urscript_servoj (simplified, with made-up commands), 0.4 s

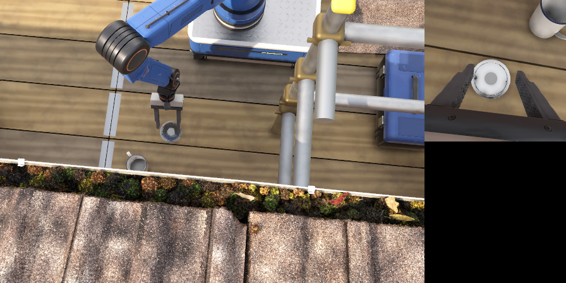R joints 37 64 135 155 46 -17, 740 -323 95, 50 1 -87, 3 -100 0, 76. Camera 1242 -81 2141, -22 -2 -98, -10 100 0
servoj([0.6520, 1.1147, 2.3536, 2.6966, 0.8011, -0.2931])
rq_move(104)

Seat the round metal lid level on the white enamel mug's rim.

servoj([0.6569, 1.1220, 2.3612, 2.6922, 0.8090, -0.3039])
rq_move(0)
